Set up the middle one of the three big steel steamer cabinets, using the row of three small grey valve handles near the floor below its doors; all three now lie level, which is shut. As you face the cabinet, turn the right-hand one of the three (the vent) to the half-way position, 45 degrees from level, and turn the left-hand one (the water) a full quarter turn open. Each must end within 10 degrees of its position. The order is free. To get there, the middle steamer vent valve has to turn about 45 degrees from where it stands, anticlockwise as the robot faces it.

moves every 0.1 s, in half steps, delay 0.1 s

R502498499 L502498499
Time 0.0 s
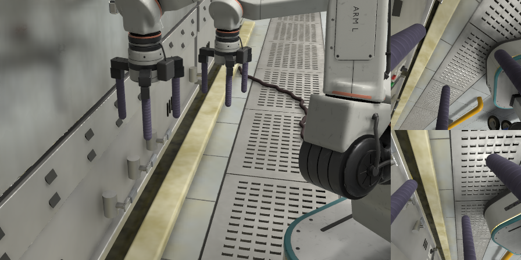C526 R521628563500600500584500555116e619556557 L476607474500600500584500555116e565508449

R500500500503498501500 L501502504500496500500
R497506503504496505500 L503508508503488501500
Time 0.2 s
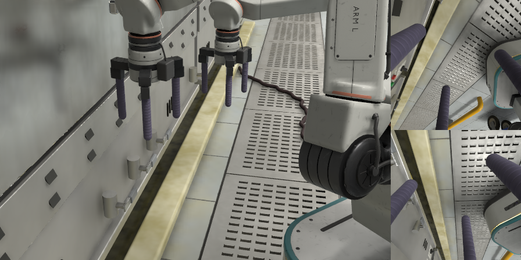C526 R521628563500600500584500555116e619556557 L476607474500600500583500555116e565508448

R491516510510492509500 L504518516507480502500
R486524514515488514500 L506528523514474503500
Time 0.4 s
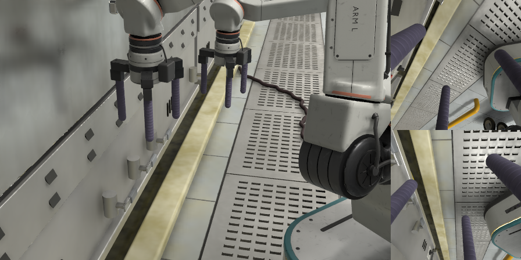C526 R521630564498600502583501557116e620556558 L476609475500600501580500560116e565509449

R480530516521484516500 L506536528518470502500
R479532518522484520500 L504536528520470503500
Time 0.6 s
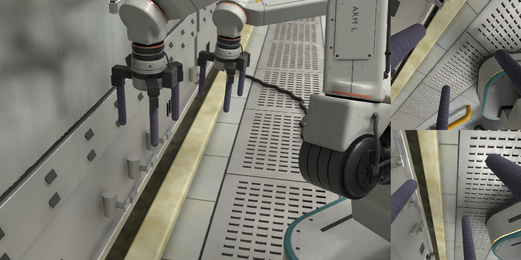C526 R518634566490599511578501562116e622558560 L477614479498600509571495570116e565509450

R479534518522484520500 L503538527523470505500
R479532518522482520500 L503538527524470506500e497500499
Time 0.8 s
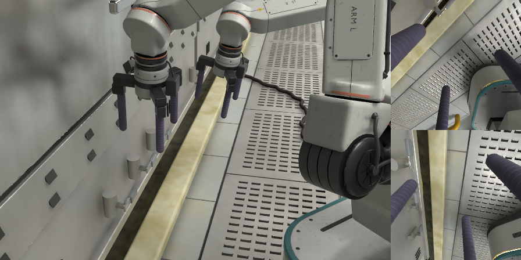C526 R516637567484597516575502566116e623559561 L477617481496599514565492576116e564509450

R478532516522482520500 L503542527522472509500e499500503
R479532518522484520500 L501544527521472512500e498500501
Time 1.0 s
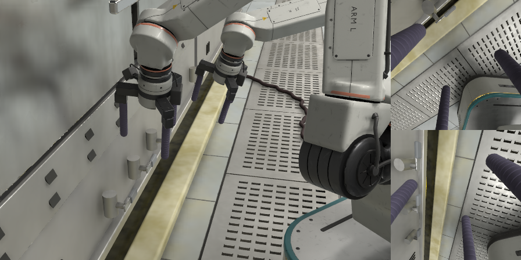C526 R513642570473593525569501572116e626561563 L477624485489597524554485583116e564509450

R478530516524482519500 L498544524518472515500
R478528516523482517476 L499544520513472519476
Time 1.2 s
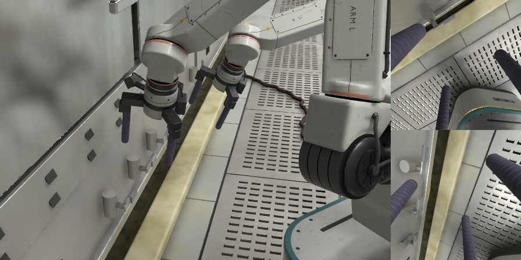C526 R510645572465588531564499577116e627563564 L477629488481594529545482587116e564509450

R478530516521482518500 L497542516508474523500
R478530514522482520500 L495540515503476527500e502506516
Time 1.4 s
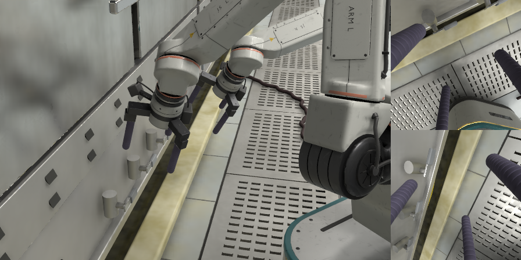C526 R508649573457583535559497581114e627565565 L476634490471591529537483591111e565509451

R481524513519486519500 L495534510501480525500e500508519
R486518507514488514500 L497522503497486520500e491502510
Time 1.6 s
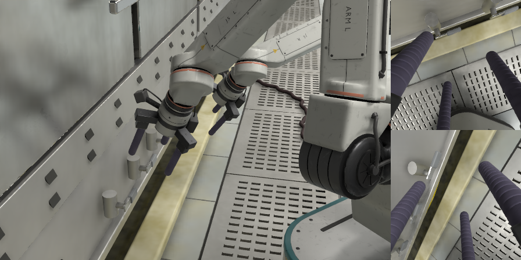C526 R506652575451578538555495583092e628566566 L476637491462588527533485593092e565510452

R487512507512490510500 L498516501495490517500e472494493
R488512508512492509500 L497514503497490516500e444490473
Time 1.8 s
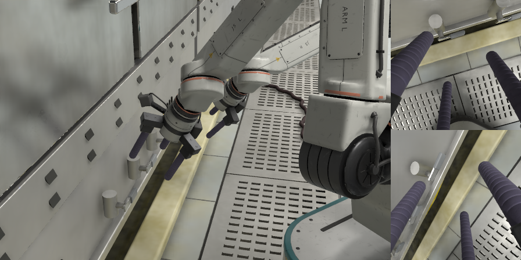C526 R504654576444573539551493586092e628569567 L476640491453585523528490595092e562509452

R488516508512492510500 L496518501497488516500e425492469
R486516509513490512500 L495520504498486518500e428502490
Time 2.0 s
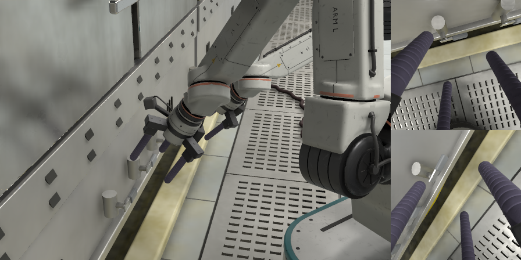C526 R503656577441569541549490587092e628572568 L475642492447583520524492597092e554508448

R486518507513488512500 L495522504499484520500e448512521
R484518510515488514500 L496526506499484522500e464524549
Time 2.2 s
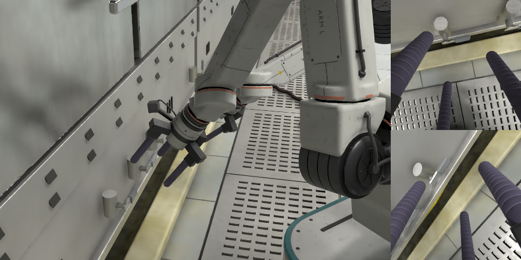C526 R501658578436565541545488588092e629575569 L474645492440579516519495598092e549509449

R479522512521484516500 L494534506503480527500e471538578
R475526513522482520500 L492542507506480530500
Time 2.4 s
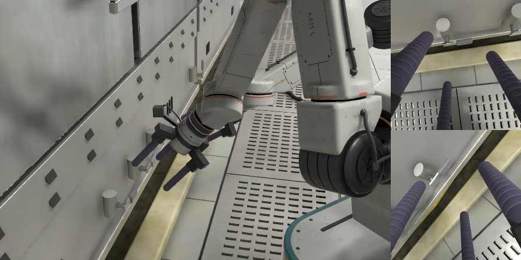C526 R499660579430558542541484590092e629580571 L474649493432573511512496599092e545513457

R475526513522482520500 L491544510510484533500
R475524513522484520500 L491542510514486533500
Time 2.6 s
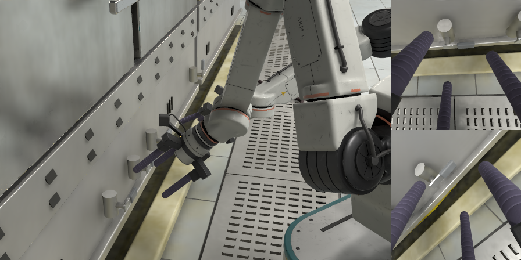C526 R496664580423549541536480591092e630588572 L473654494423563509506494600092e544520469

R472522510522482520500 L490542508518490532500
R472522510522482520500 L490542508519494529500e494594596
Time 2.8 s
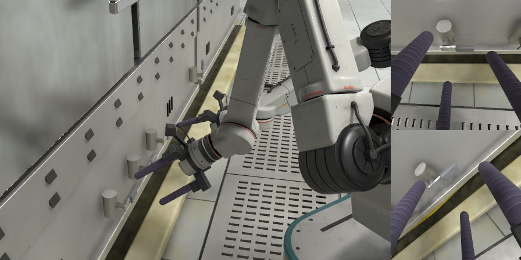C526 R492667582417540539531475592092e631596573 L472659495416553509503488599092e544529481

R472520512522484520500 L488540508521494529500e473596580
R472518510522484520500 L488538508521496529500e460598565
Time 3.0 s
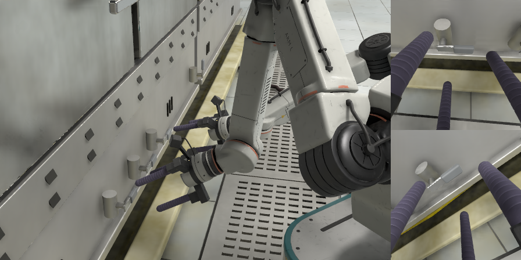C526 R489669583412531537528469591092e632605572 L470664496410543511502481598092e541539490

R471512508522482520500 L486534507522498526500e458598553
R471508508521484518500 L483528506523500524500e460592542
